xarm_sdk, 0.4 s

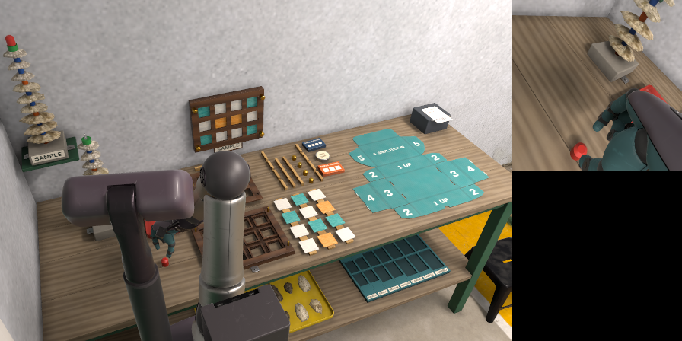R 436 63 66, -9 15 -99, 88 48 0, 21, tips 15 22 125, 15 72 126, 7 44 74, -10 40 66, -22 39 60. Base. Camera -525 163 1152, 71 -30 -64, -38 -92 1
arm.set_servo_cartesian([435.8, 63.5, 66.1, -179.8, -9.9, 118.5])
arm.set_gripper_position(185)
arm.move_thumb(15.2, 21.9, 124.7)
arm.move_index(15.0, 71.5, 125.6)
arm.move_middle(6.7, 44.0, 73.8)
arm.move_ring(-9.9, 40.1, 66.1)
arm.move_little(-21.5, 39.3, 59.5)
base.move(0.0, 0.0, 0.0)

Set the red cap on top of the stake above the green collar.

arm.set_servo_cartesian([432.3, 62.9, 48.5, -179.7, -9.8, 118.9])
arm.set_gripper_position(184)
arm.move_thumb(15.0, 22.0, 124.7)
arm.move_index(14.9, 71.6, 125.6)
arm.move_middle(6.7, 43.7, 73.1)
arm.move_ring(-9.9, 40.1, 65.6)
arm.move_little(-21.3, 39.3, 59.6)
base.move(0.0, 0.1, 0.0)
